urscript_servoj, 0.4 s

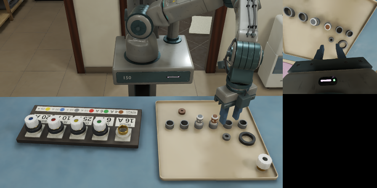R joints -75 63 -81 95 63 79 142, 528 264 98, 1 0 -100, -38 92 0, 39. Torso joints 472. Base. Camera 1145 -11 710, -77 0 -64, 1 100 -1
servoj([-1.3168, 1.0974, -1.4069, 1.6643, 1.1080, 1.3748, 2.4846])
rq_move(165)
set_torso([0.472])
set_base([0.000, 0.000, 0.0000])

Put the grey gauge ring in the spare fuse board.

servoj([-1.3157, 1.1165, -1.3774, 1.6675, 1.1274, 1.3452, 2.4725])
set_base([0.000, 0.000, -0.0001])
